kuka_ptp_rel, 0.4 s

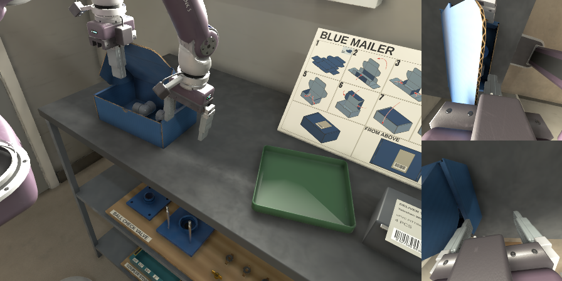R joints 2 41 18 91 17 32 -20, 480 -168 86, -1 15 -99, 7 -99 -15, 94. L joints -26 42 -13 110 0 42 -59, 434 4 190, 0 1 -100, -100 -8 0, 0. Torso joints 791. Base. Camera 27 -558 505, 65 45 -62, 59 -80 4

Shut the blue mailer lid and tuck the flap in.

R: PTP_REL {A1 -0.02, A2 0.55, A3 0.10, A4 -0.37, A5 0.11, A6 -0.24, A7 -0.11}
R: GRIP(94.0)
L: PTP_REL {A1 0.04, A2 0.07, A3 -0.02, A4 -0.12, A5 0.02, A6 0.09, A7 -0.06}
